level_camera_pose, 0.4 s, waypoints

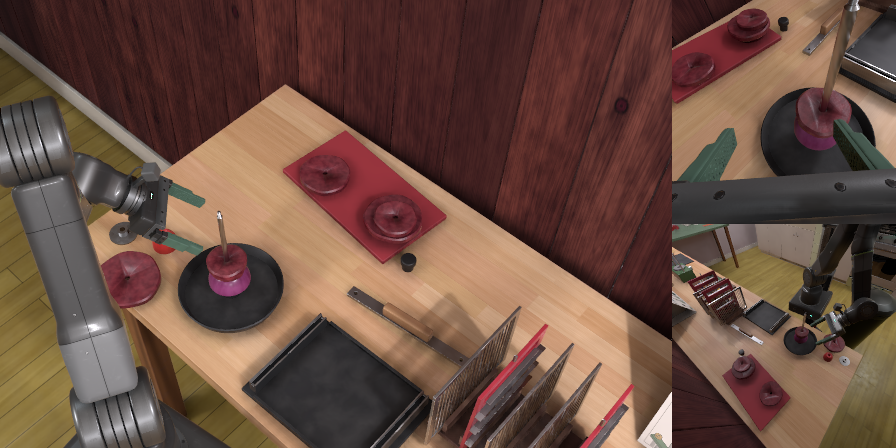R -251 1271 984, 77 64 4, 6 0 -100, 98. Base. Camera 1420, 0 79 61, 100 0 0
R437818496577564504506500400098 B500500500

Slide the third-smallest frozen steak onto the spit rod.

R446815519577564503504500400098
